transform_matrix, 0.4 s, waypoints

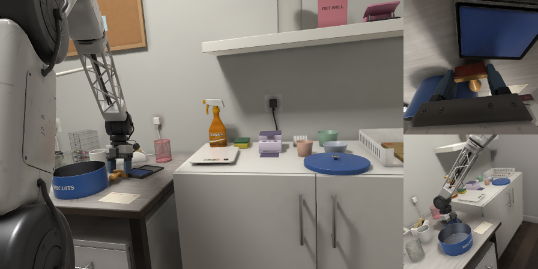R 815 334 39, -21 1 -98, -5 -100 0, 61. Camera -171 -313 375, 94 27 -19, 26 -96 -8
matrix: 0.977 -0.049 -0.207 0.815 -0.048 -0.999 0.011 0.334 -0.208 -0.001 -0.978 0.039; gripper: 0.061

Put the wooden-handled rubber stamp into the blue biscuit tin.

matrix: 0.977 -0.049 -0.208 0.821 -0.048 -0.999 0.011 0.326 -0.209 -0.001 -0.978 0.084; gripper: 0.051
